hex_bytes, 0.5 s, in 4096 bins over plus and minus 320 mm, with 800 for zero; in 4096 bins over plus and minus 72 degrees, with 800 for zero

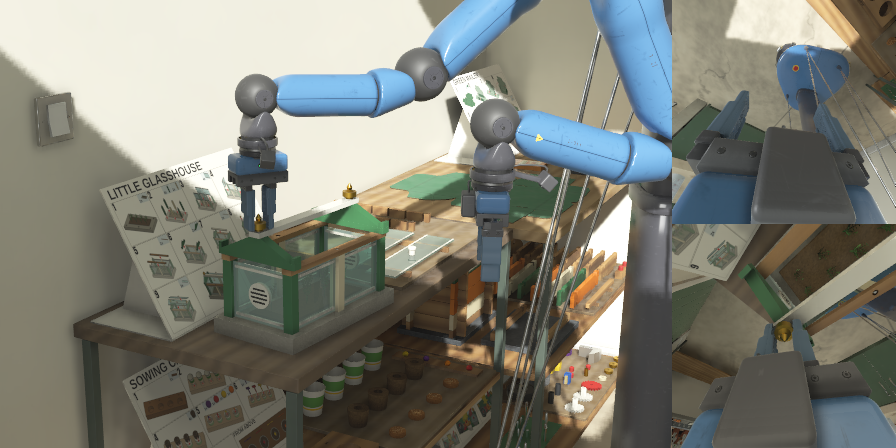R -133 512 1785, 0 100 0, 90 0 44, 25. L 243 519 1581, 0 100 0, 7 0 100, 94. Base. Camera 734, 0 28 96, 100 -1 0

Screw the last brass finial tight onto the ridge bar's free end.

8008008007FF8008BF94B800800800800800800000800800800
